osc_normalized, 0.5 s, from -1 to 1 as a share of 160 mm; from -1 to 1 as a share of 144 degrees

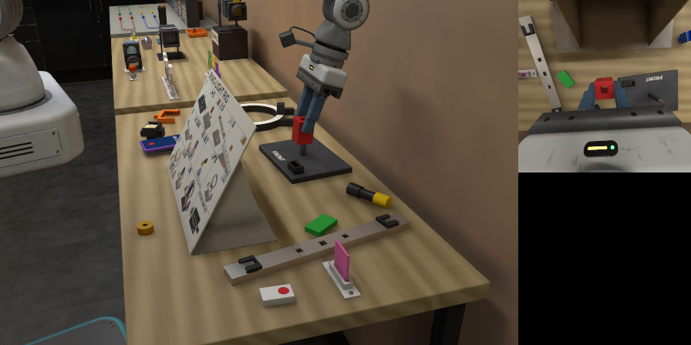R 560 -206 874, -31 10 -95, 22 97 4, 31. Base. Camera 31 -961 1220, 44 78 -44, 87 -50 -2

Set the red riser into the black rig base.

[0.433, 0.603, 0.016, -0.015, -0.013, 0.015, 0.53, 0.000, 0.000, 0.000]
